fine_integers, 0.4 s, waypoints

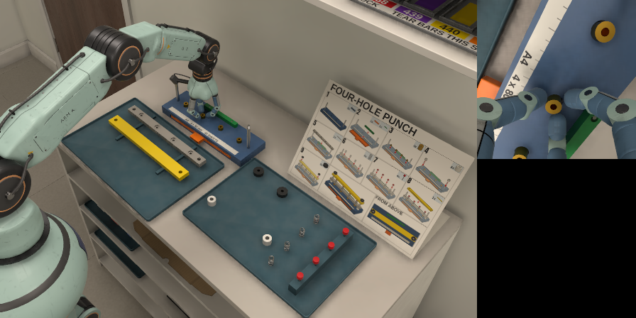R 655 125 47, -1 6 -100, 100 2 -1, 20, tips 0 -19 147, 15 9 146, -15 10 147. Base. Camera -131 -816 1125, 49 48 -73, 70 -71 0
65509,12502,4683,-21638,-22050,-506,2001,0,-1917,14712,1492,852,14640,-1487,952,14659,0,0,0

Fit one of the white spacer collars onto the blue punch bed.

65227,11937,6381,-21666,-22042,-489,2727,0,-2320,14712,2009,1098,14648,-1930,1141,14653,-1,0,0
